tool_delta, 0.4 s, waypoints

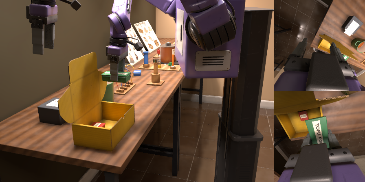R -85 296 1040, -9 99 4, 32 -1 95, 54. L -280 136 810, -15 99 1, 4 0 100, 80. Base. Camera 508, -1 33 94, 100 3 0

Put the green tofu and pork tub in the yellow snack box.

R506347589501500502497 L500500500 B500500500
